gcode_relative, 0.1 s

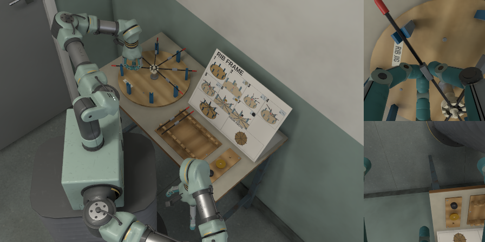R 327 -132 225, 0 0 -100, 0 100 0, 142, tips 0 -82 147, 71 41 147, -71 41 147. L 145 628 82, 0 0 -100, 14 99 1, 6, tips 0 14 146, 7 -7 144, -7 -7 144. Base. Camera 189 -698 1592, 9 55 -83, 100 -9 4

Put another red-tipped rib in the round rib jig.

T2 G91 G1 X0.0 Y0.0 Z0.0 A0.0 B0.0 C0.0 S8.5
T2 M100 (thumb) 0.0 7.5 1.9
T2 M100 (index) 7.6 -4.4 2.4
T2 M100 (middle) -7.5 -4.5 2.5
